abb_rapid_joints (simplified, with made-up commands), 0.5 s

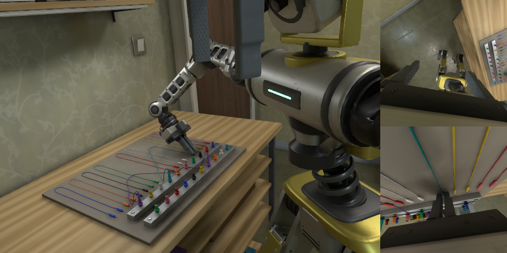R joints 25 96 -70 80 126 -86 20, 154 -511 828, -42 52 -74, -77 -64 0, 6. L joints 160 40 -113 101 145 -106 58, 295 173 1268, 0 0 -100, 0 -100 0, 110. Torso joints 406. Base. Camera 411 460 1312, -24 -90 -36, -95 29 -10
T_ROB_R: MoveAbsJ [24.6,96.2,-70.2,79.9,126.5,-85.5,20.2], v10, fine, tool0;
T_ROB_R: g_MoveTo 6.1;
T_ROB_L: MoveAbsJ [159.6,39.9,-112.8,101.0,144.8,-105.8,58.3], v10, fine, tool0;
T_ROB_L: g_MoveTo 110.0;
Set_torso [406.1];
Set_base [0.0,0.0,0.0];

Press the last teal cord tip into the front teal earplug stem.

T_ROB_R: MoveAbsJ [31.5,105.0,-72.0,85.8,129.5,-91.0,9.8], v150, fine, tool0;
T_ROB_R: g_MoveTo 0.1;
T_ROB_L: MoveAbsJ [159.6,40.0,-112.8,101.2,144.8,-105.7,58.4], v10, fine, tool0;
Set_torso [407.1];
